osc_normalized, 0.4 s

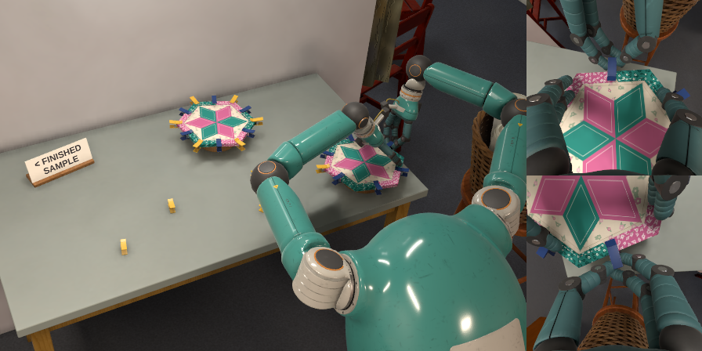R 549 -288 873, -14 26 -96, 98 -7 -16, 0, tips 0 -7 144, 12 14 147, -12 0 144. L 538 -231 885, 17 -60 -79, -98 -20 -6, 119, tips 0 70 144, 12 -66 147, -12 -66 146. Base. Camera -693 833 2182, 65 -36 -67, -45 -89 5

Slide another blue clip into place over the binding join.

[0.000, 0.000, 0.000, 0.000, 0.000, 0.000, 1.00, 0.000, -0.006, 0.006, 0.000, -0.006, 0.000, 0.000, 0.000, 0.000, 0.000, 0.000, 0.000, 0.000, 0.000, 0.000, -0.64, 0.000, -0.046, 0.011, 0.000, 0.000, 0.000, 0.000, 0.012, 0.007, 0.000, 0.000, 0.000]
